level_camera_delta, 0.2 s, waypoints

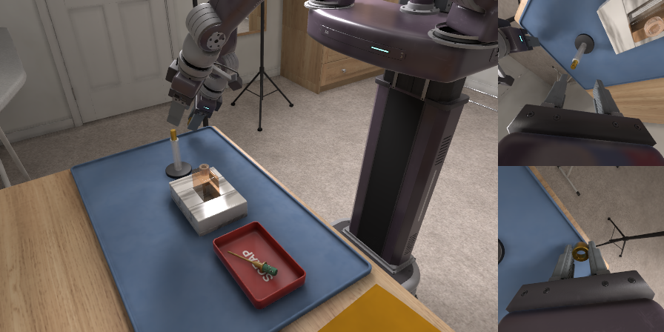R -172 514 971, -46 86 22, -6 -27 96, 29. L -160 365 742, -38 88 29, -26 20 -95, 50. Base. Camera 1323, -1 57 82, 100 1 0

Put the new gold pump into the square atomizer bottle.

R500500500500500500471 L474516537486529516500 B500500500
